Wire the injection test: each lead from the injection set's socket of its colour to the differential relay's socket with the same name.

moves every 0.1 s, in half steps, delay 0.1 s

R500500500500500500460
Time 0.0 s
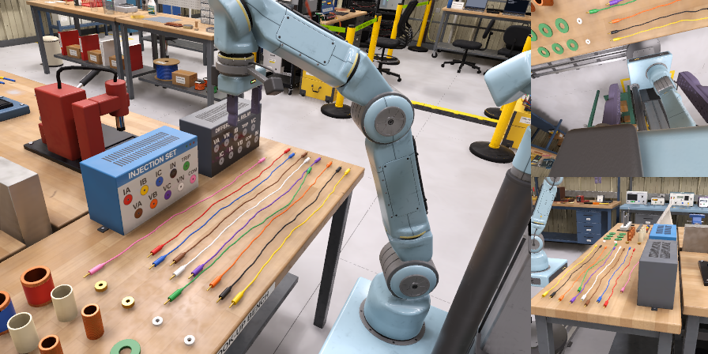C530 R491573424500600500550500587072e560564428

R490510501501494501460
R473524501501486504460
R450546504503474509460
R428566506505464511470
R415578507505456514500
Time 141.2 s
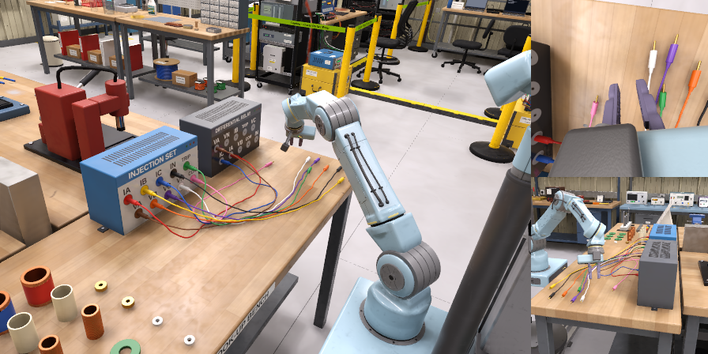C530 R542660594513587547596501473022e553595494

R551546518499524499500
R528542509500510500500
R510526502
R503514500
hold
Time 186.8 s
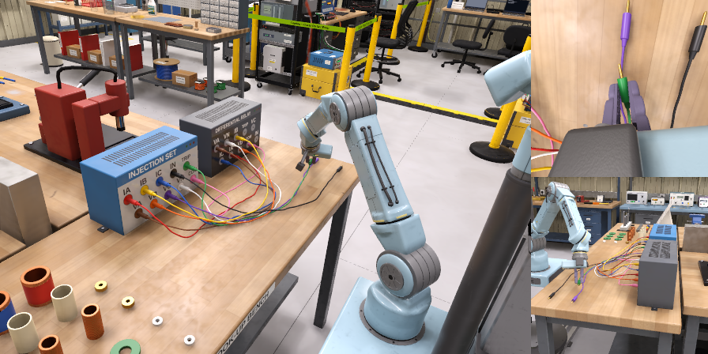C530 R549664577508587549599499485012e562581483

R430460517501450496500
R426476519501446496500
R429478516501446496500
R428480517501444496500
R428482517503444494500
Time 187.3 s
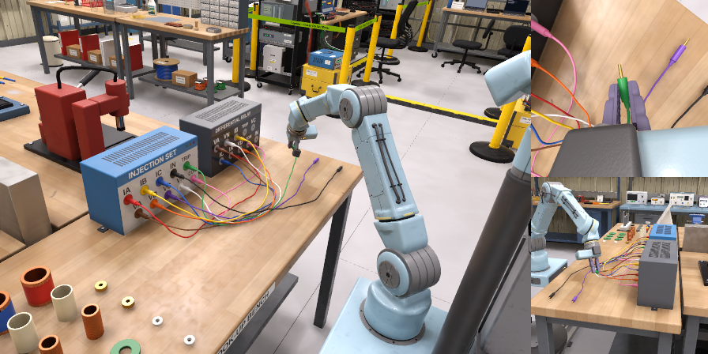C530 R530656582488587548594494534012e568582488

R430482517503446494500
R429482516504446496500
R430484517503446497500
R429486519503446497500
R430498523504454499500
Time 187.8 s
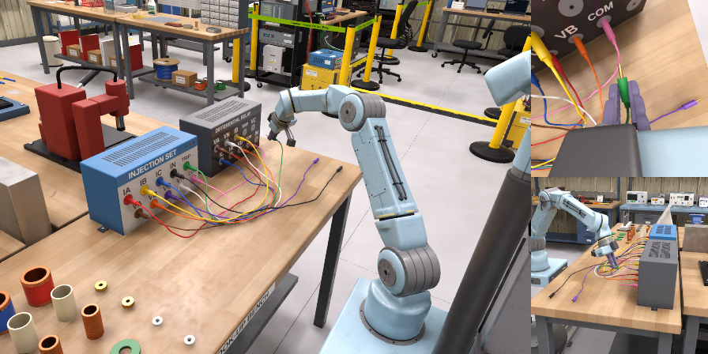C530 R510651586469586539565489575012e569591499

R436510526504464499500
R449512525504478499500
R464508518501490499500
R479502510
R490502507
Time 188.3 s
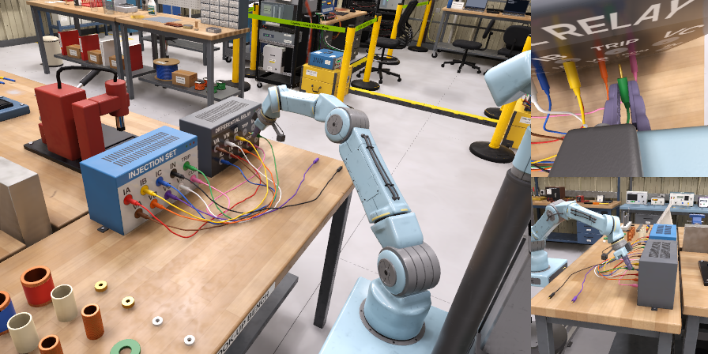C530 R498653591463586535550487586012e563604506

hold
hold
hold
R497500500
R494498500
R491498503
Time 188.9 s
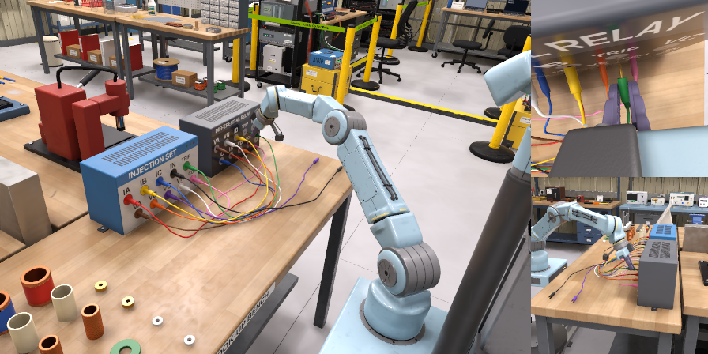C530 R497653592463586535550487586012e562605507

R490498504
R491500506
R491500506
R491500506
R487500507
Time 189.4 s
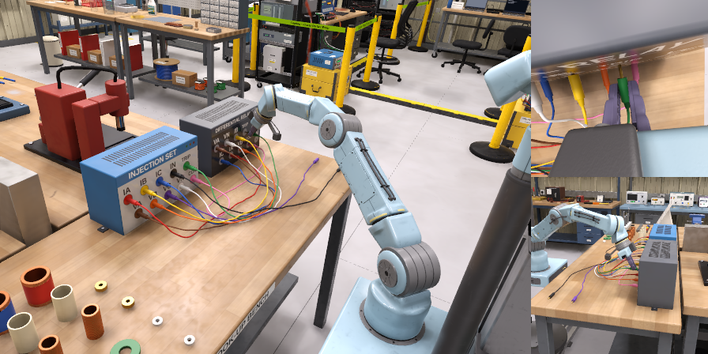C530 R495653593463586534550487586012e559609508

R487498507
R487498507
R487498507
R489498505
R484498507
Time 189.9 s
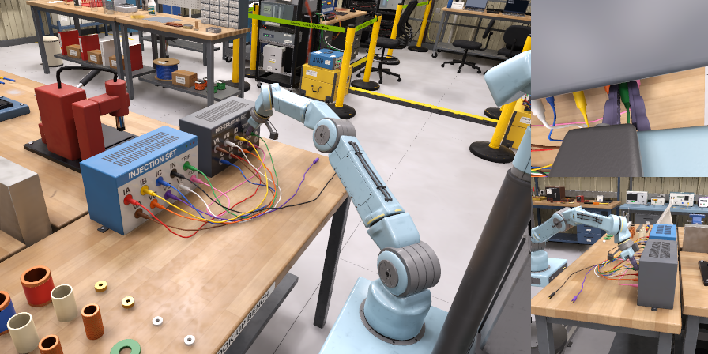C530 R493653594463587534550487586012e556613509

R483498508
R481498510
R481498510
R479498512
R497504503500500500500
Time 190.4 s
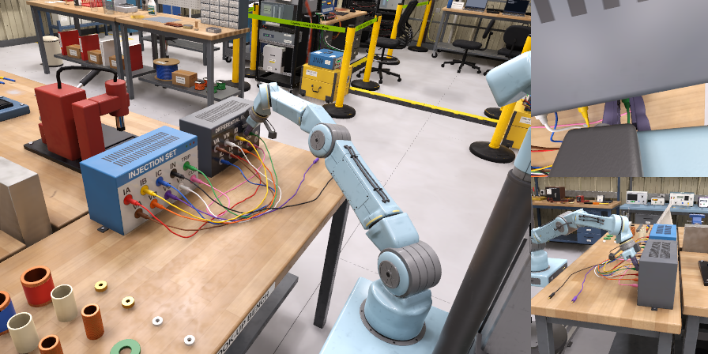C530 R492653595464587533550488586012e552619510

R499500501503498503500
hold
R499500499
hold
R499500499500500500500
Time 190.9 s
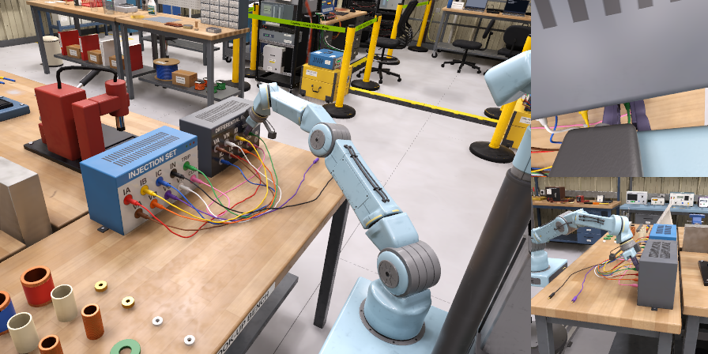C530 R491653595463587534550488586012e554616510

hold
R499498499501498501500
R500498497
hold
hold
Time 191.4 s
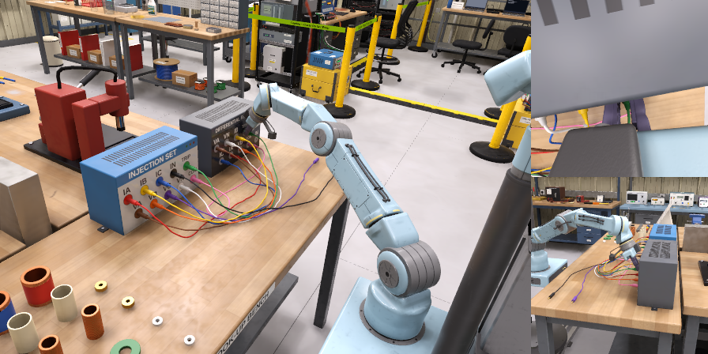C530 R491653595463586535550487586012e555615509

R500500500500500500500
hold
hold
hold
R500500500500500500510
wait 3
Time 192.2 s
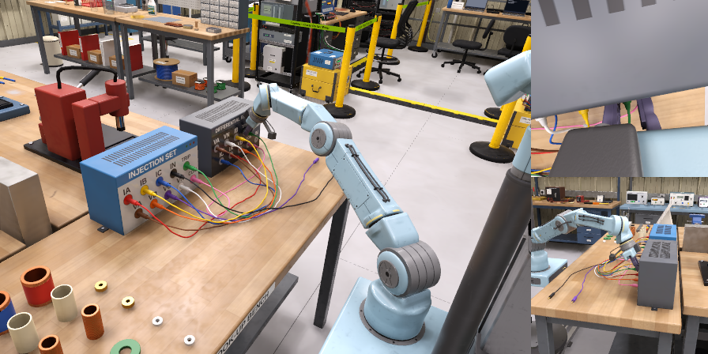C530 R491653595463586535550487586022e555615509

R501498499
R510486493501506501500
R524474485501514501500
R550468479499528501500
R571474478499540501500
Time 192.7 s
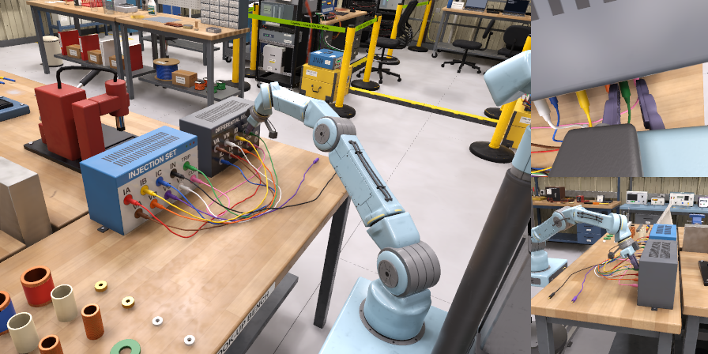C530 R495649593465586538556487582022e559604505

R588484481499548501500
R592496486497550503500
R591506490496550504500
R592508489496552504500
R595508489497552503500
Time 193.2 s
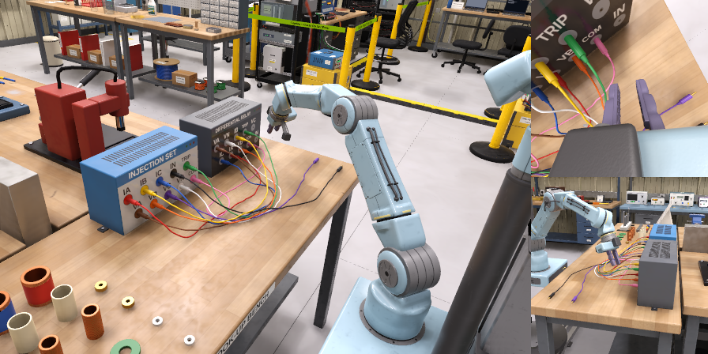C530 R519647589482586548587491549022e566587493

R593510490499552504500
R593510490499552504500
R593510490499550504500
R594510487499550504500
R595510489499550504500
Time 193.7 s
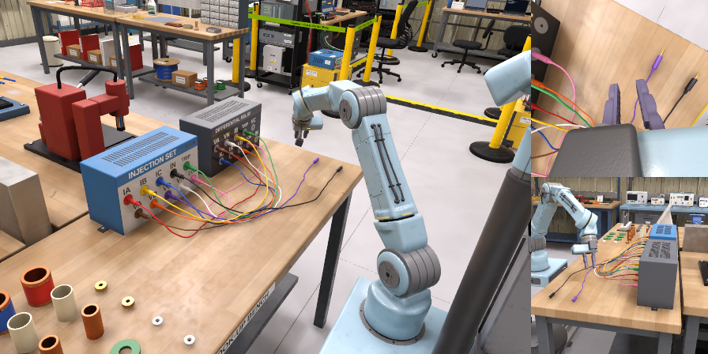C530 R545650586503586550600495502022e567581486

R595510489500550506500
R595514489501552504500
R594528487500550503500
R591548487500546503500
R569562491500532503500
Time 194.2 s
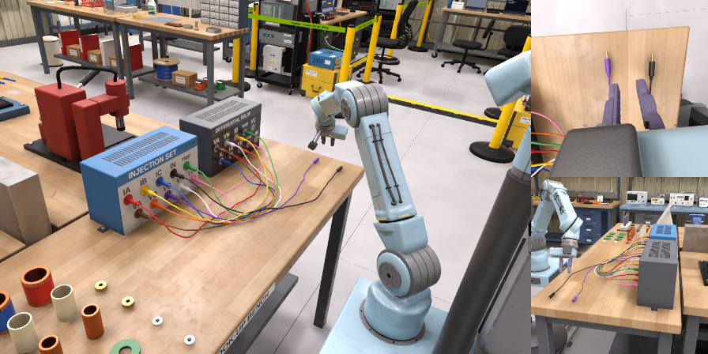C530 R571655583522587545590500456022e567581486

R544568494501518501500
R523558497
R510538499
R504520499
R501510499
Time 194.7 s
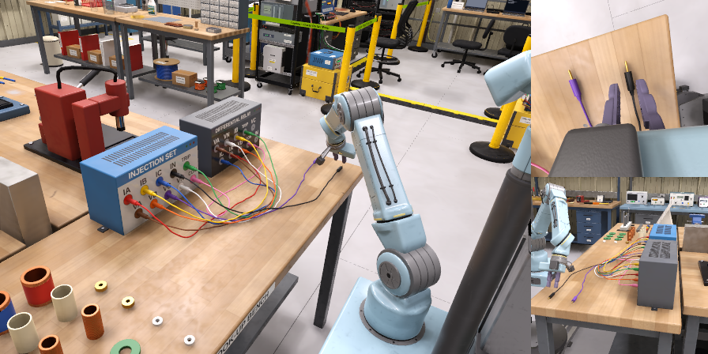C530 R580669582526587542584501446022e566585490

R500504500
hold
hold
hold
R503514500500498500500
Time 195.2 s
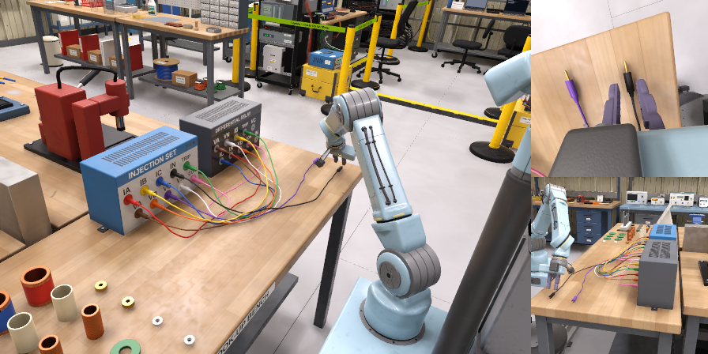C530 R580670582526587542584501446022e566585490

R504528501500496500500
R506532503500496500500
R501528501
R500522500
R499514499
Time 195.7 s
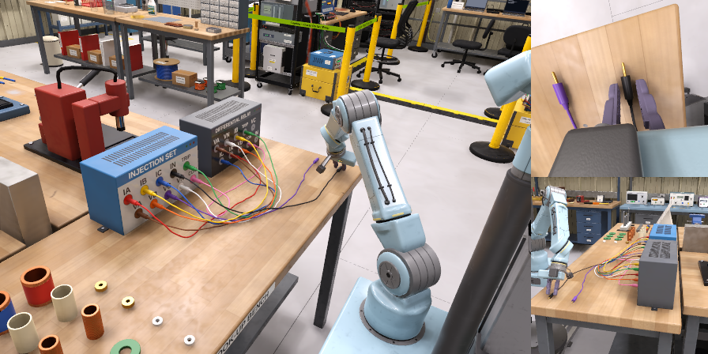C530 R581677583525587543585501448022e565588493

R500506500
R500504500
hold
R500504500499500501478
hold
R500504500500500500500
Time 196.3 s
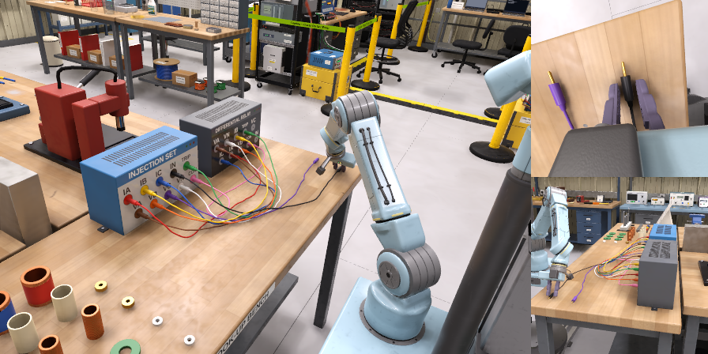C530 R581678582525587543585501448018e566588493

hold
hold
hold
hold
hold
R494484503500498500500
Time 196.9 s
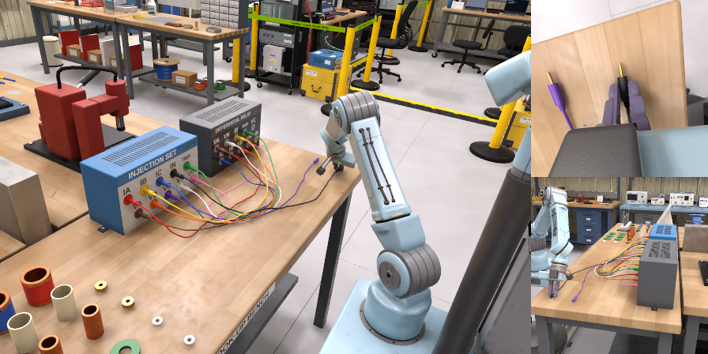C530 R581678582526587543585501448012e565588493

R486462505499494499500e516484487
R470434512499482496500e520476483
R454424519496470493500e514478483
R439444523495460489500e504492493
R432476527497456486500e497508506
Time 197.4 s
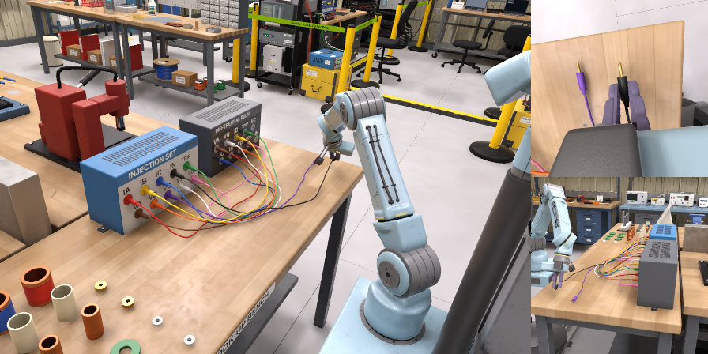C530 R573664585522587545593496463012e568584490

R429496530499452484500e494516514
R427500529499450484500
R427504529500450486500
R429506527502452484500
R429504527503452486500
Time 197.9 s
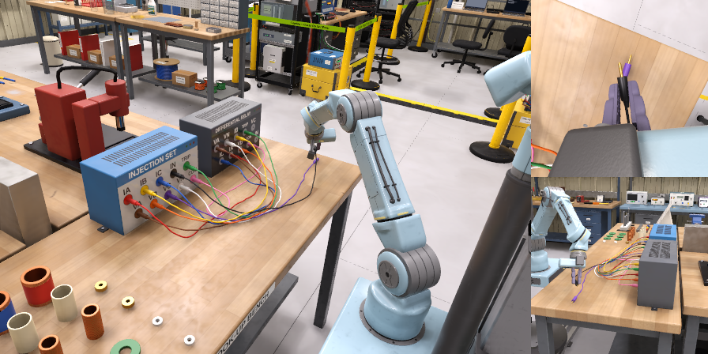C530 R553663593512585552598482508012e566589495

R429504527503450486500
R432502527506450486500
R429504527509450486500
R429504527510450487500
R433504529510452487500
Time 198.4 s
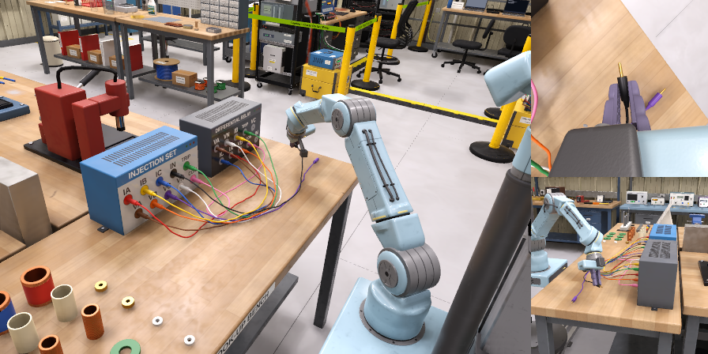C530 R534664600497581558580467550012e565596501

R432504527510452487500
R430508529510452490500
R437516530510458493500
R443522530510468496500
R453518523506482497500
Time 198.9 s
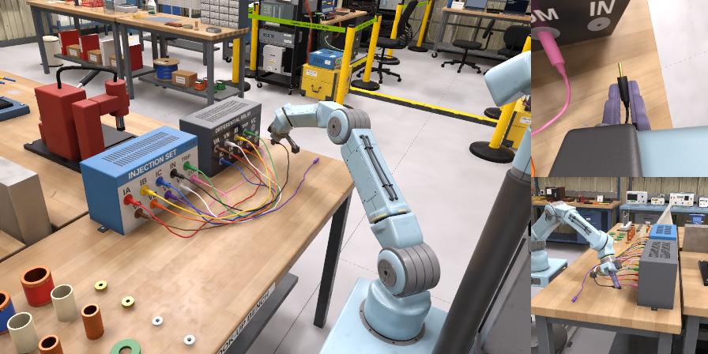C530 R515667608479577560550455574012e565608510

R469508517
R483500511
R491500506
hold
hold
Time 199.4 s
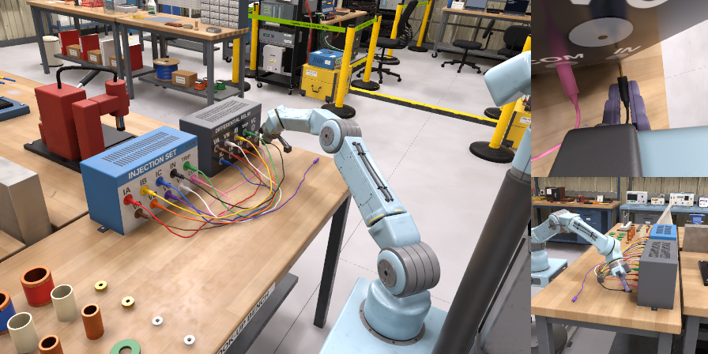C530 R509668611477576561545453576012e562614512

hold
hold
R499500501
R496500501499500499500
R493502501
R491500503
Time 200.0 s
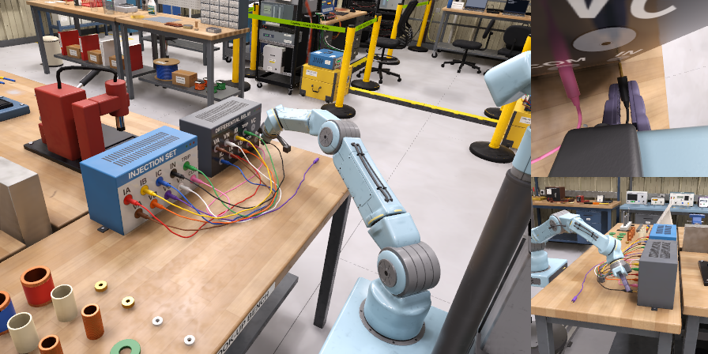C530 R508669611477577560545454576012e561615512

R491500506
R490498507
R490500507
R489498505500500500500
R489498505
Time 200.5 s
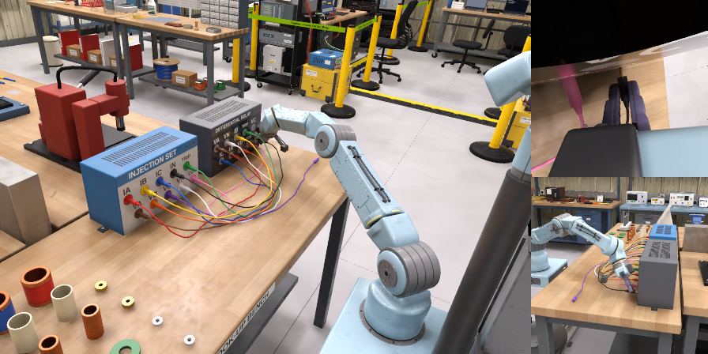C530 R506669613478577560545454576012e558619513

R487498507
R487498507
R487498507
R484498507
R481500510
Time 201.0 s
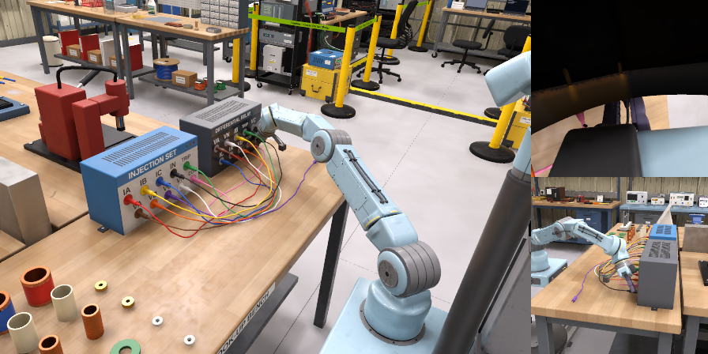C530 R504669614479578559545454576012e556623514

R480500511
R480498511
R476498512
R497504503500500500500
R497500500504498501500
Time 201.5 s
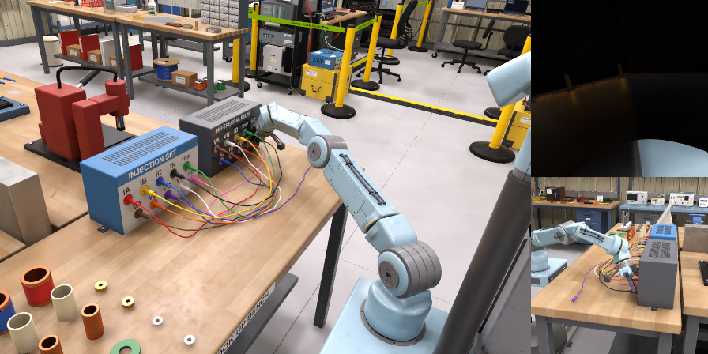C530 R503669615480578559546454577012e555626514

R499500499
hold
hold
hold
R497498497501498501500
hold
